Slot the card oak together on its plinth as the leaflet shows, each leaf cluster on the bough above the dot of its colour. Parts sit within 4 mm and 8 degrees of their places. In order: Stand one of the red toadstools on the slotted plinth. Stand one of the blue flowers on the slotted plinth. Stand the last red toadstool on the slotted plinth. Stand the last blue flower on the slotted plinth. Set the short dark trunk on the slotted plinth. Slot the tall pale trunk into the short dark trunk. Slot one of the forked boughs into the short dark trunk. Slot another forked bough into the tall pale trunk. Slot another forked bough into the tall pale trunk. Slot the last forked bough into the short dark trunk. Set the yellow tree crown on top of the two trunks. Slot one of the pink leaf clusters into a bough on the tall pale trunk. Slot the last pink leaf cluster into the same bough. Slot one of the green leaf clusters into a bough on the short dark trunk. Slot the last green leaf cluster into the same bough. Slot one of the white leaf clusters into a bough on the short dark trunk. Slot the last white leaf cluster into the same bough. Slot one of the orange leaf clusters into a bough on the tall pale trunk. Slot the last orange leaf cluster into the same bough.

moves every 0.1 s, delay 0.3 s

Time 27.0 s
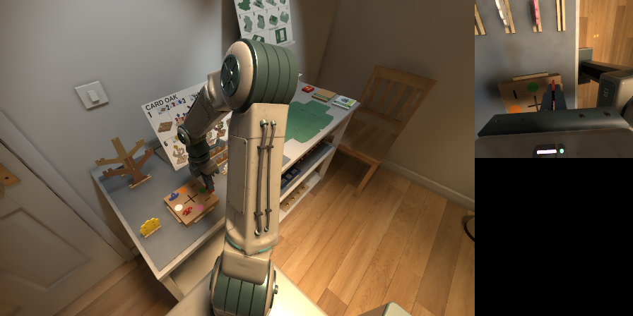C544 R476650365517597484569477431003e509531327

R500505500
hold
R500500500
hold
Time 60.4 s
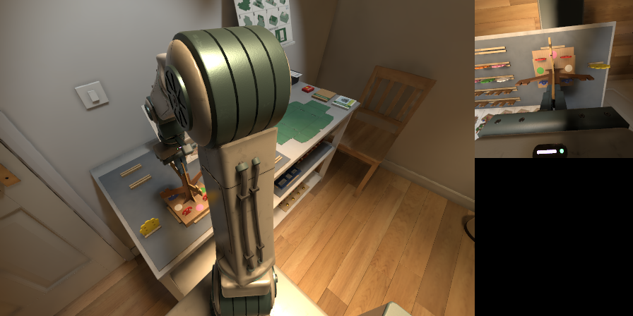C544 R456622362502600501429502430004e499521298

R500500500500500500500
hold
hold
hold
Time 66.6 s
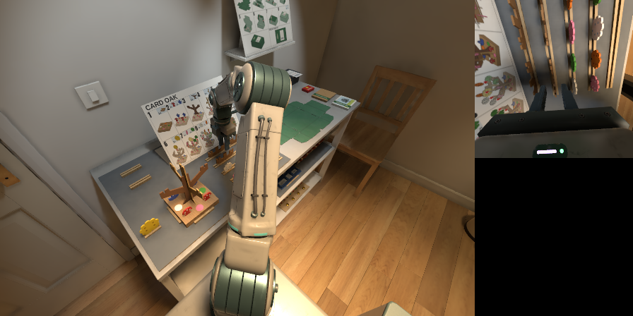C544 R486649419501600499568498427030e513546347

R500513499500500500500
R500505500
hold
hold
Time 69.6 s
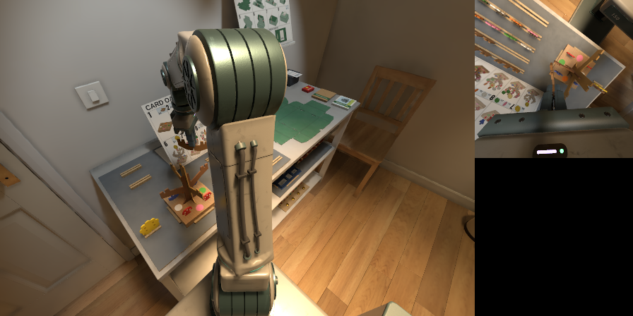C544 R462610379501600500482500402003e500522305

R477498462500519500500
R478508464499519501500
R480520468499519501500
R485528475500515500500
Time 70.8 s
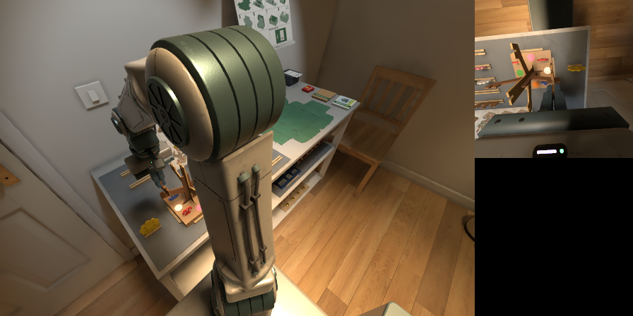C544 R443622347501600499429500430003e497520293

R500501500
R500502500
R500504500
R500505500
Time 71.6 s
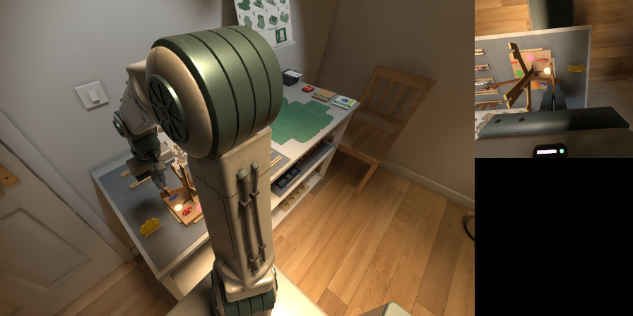C544 R443624347501600499429500430003e496520294

R500505501
R501504500
R501504500
R500505500
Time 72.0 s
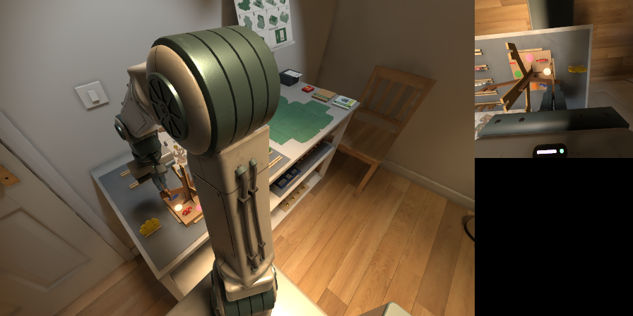C544 R443626347501600499429500430003e496521296

R500505500
R500505500
R500504500
hold
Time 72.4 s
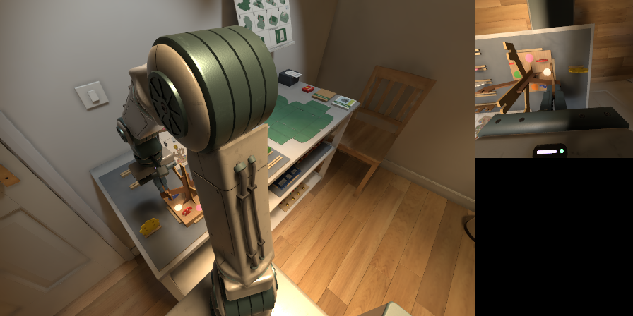C544 R443628348501600499429500430003e495521297

hold
R500500500500500500523
hold
hold
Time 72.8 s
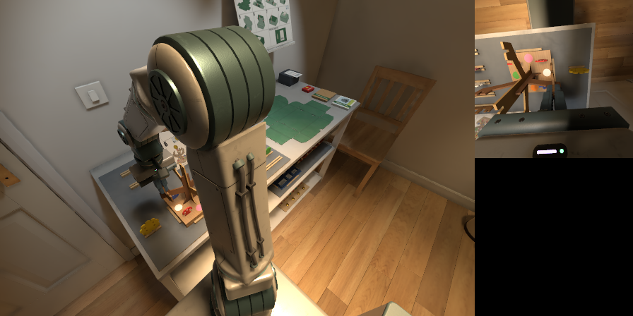C544 R443629347501600499429500430003e495521298

hold
R500498500
R500490500
R501479501
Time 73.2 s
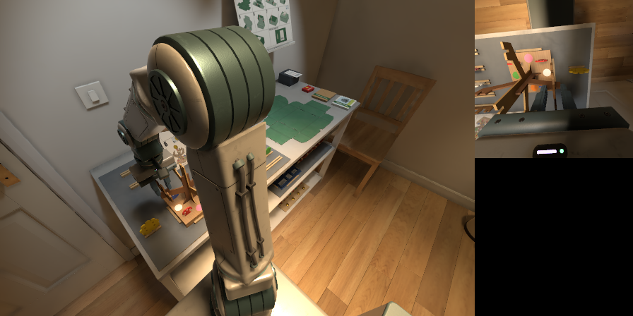C544 R443630347501600499429500430026e495521298

R502465504500498500500
R503457508500494500504
R507460518500489500500
R512468529500484500500
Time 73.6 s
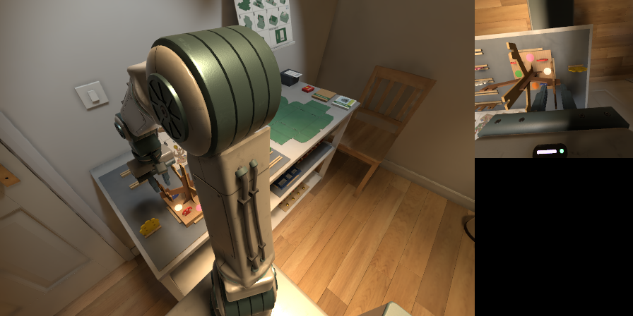C544 R443623348501600499429500429026e496521295

R516480537499481500500
R517490540499481500500
R517498542500481500500e503505529
R517504541501481500500
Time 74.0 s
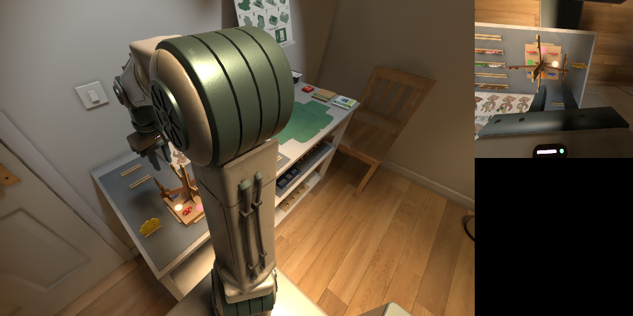C544 R447607357500600499444500417030e498520291

R518508541501482500500
R516510540500481500500
R516512540500481500500
R517514540501481500500
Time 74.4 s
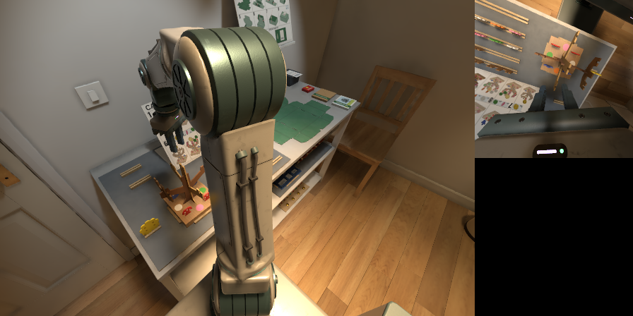C544 R454607375501600499470499405030e499522303

R516515539501482500500
R515517538501482500500
R516519538500481500500
R516519537500481500500
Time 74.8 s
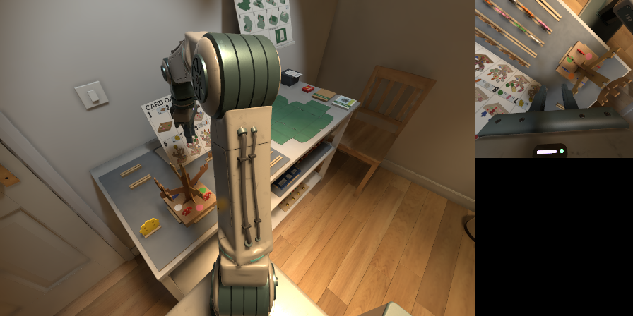C544 R460611390501600499494499400030e500526317

R515521536501481500500
R514524534501481500500
R513527532501482500500
R513529531501482500500
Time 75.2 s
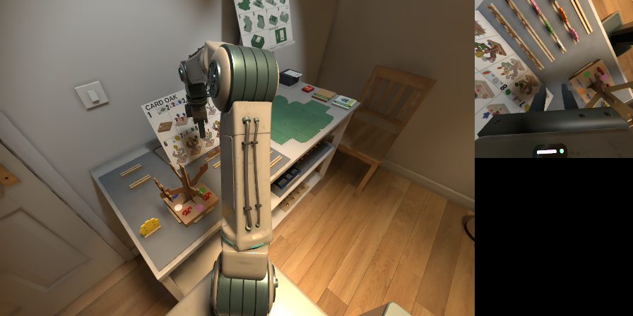C544 R468620409501600499526498403030e503534332

R511533527500481500500e510526528
R509537523500481500500e510527527
R507542517501484500500
R505545511501488500500
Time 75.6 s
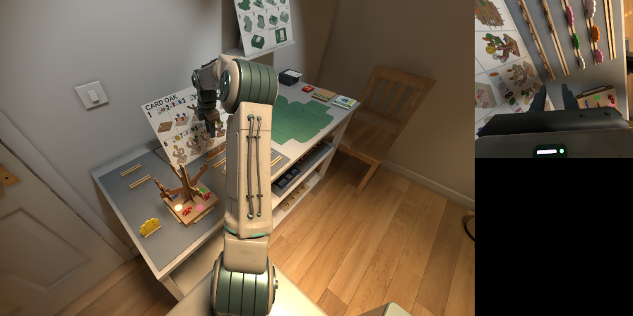C544 R473632423501600499552499415030e506544345

R502541505501493500500
R501535502500497500500
R500526500500499500500
R500518500
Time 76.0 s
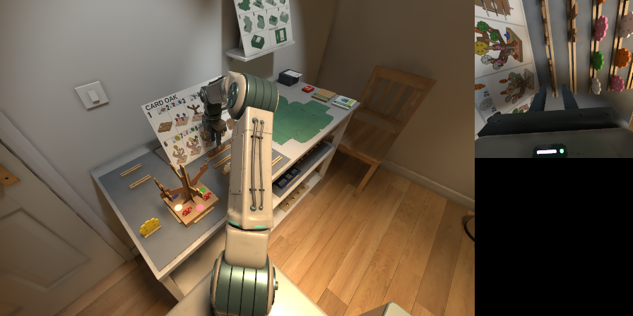C544 R476649429501600499568499427030e509555356

R500509500
hold
hold
R500500500500500500470
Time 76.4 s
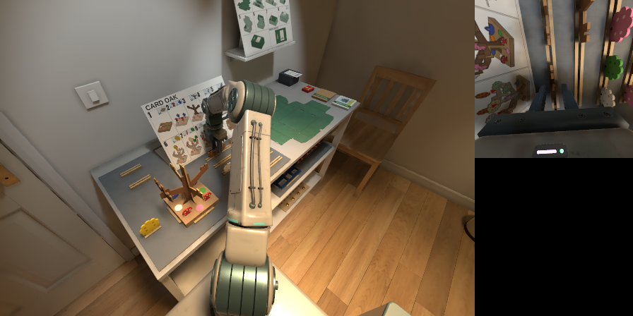C544 R476661429501600499571499429030e509561360

hold
hold
hold
R500498500
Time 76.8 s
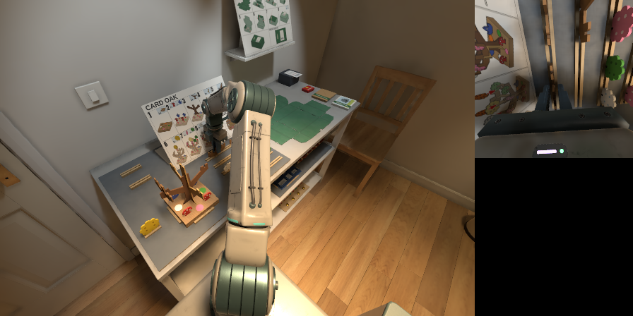C544 R476662429501600499571499429003e509561360

R499490499
R498479497
R494469489
R488464480
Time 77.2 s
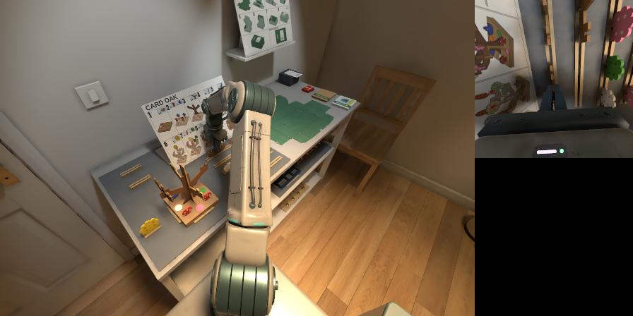C544 R476661429501600499571499429004e509561360

R481463471
R478466465
R477468462
R476468462
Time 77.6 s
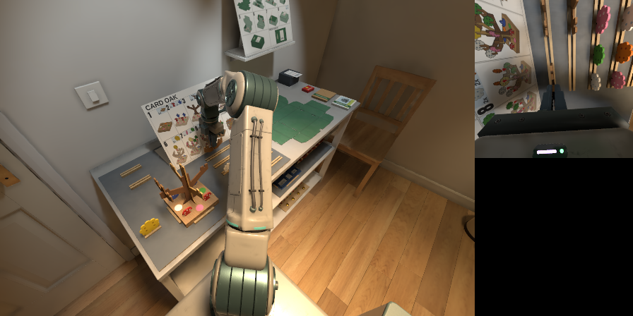C544 R473650425501600500571499429004e508553354

R475468462
R475469461
R476471460
R475473460
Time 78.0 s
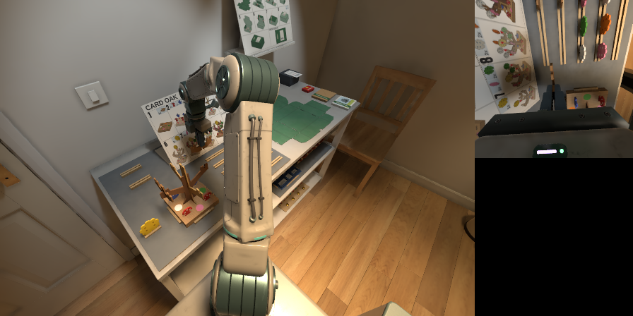C544 R462633407501600500571499429004e505540341

R474477460
R475482461
R479493466
R483504473
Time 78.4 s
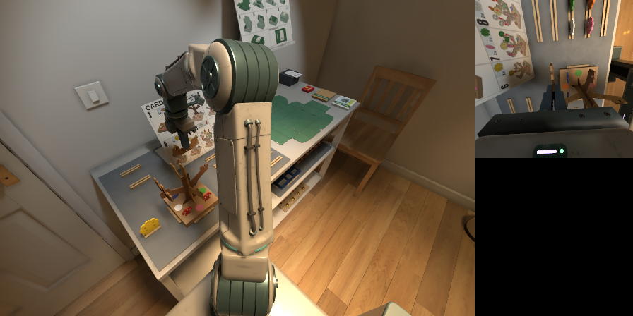C544 R451621390501600500571499429004e502531327

R490512485
R496513494
R500509499
hold
